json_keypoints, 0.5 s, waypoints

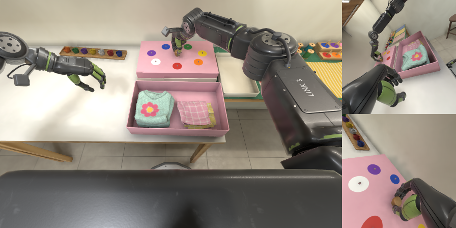R 703 -32 96, 1 0 -100, 94 34 1, 19, tips 15 29 124, 23 63 125, 6 63 125, -10 41 58, -21 40 52. L 422 285 155, 0 -14 -99, -34 93 -13, 25, tips 15 -27 125, 21 -66 125, 4 -67 125, -13 -67 122, -27 -69 109. Base. Head 0 62. Camera 88 2 568, 47 0 -88, 0 -100 0
{"right": {"points": [701.9, -31.2, 216.5, 685.1, -38.2, 96.3, 721.7, -25.1, 96.7], "thumb": [14.8, 29.3, 123.9], "index": [23.4, 63.1, 125.1], "middle": [6.2, 63.3, 124.8], "ring": [-9.6, 40.8, 57.5], "little": [-21.3, 40.0, 52.3]}, "left": {"points": [422.5, 301.8, 274.0, 414.9, 305.6, 152.2, 430.1, 264.2, 158.1], "thumb": [15.3, -27.0, 124.7], "index": [21.0, -66.5, 125.0], "middle": [4.0, -66.5, 125.0], "ring": [-12.8, -66.6, 121.7], "little": [-27.1, -69.0, 108.8]}, "base": [0.0, 0.0, 0.000], "head": [-0.002, 1.080]}

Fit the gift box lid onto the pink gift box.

{"right": {"points": [702.5, -31.0, 232.8, 692.8, -35.5, 112.7, 715.1, -27.4, 112.9], "thumb": [18.2, 57.9, 112.6], "index": [21.1, 48.2, 120.0], "middle": [5.4, 50.3, 119.3], "ring": [-10.1, 42.0, 56.5], "little": [-21.3, 40.9, 51.6]}, "left": {"points": [422.6, 301.9, 273.9, 414.8, 305.8, 152.2, 430.1, 264.0, 158.1], "thumb": [15.2, -27.0, 124.2], "index": [21.1, -66.7, 125.1], "middle": [4.1, -67.1, 125.0], "ring": [-12.6, -67.0, 121.7], "little": [-27.5, -68.3, 109.6]}, "base": [0.0, -0.1, 0.000]}
